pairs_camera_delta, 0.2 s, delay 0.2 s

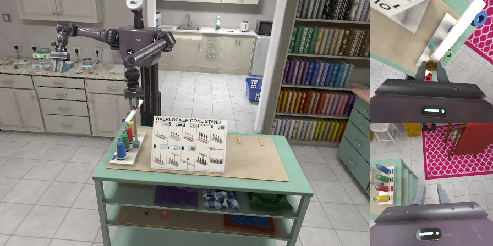R -811 -335 1734, -8 99 -13, -100 -8 5, 30. L -311 -96 1667, -3 88 47, -92 15 -36, 26. Base. Camera 1808, 4 -89 -46

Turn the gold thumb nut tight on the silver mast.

R: position x=+0 y=+0 z=+0 | L: position x=+0 y=+0 z=+0 rotation rx=-1.7 ry=+42.7 rz=+22.3 grip=-6 | base forward=+0 left=+0 turn_left=+0.0
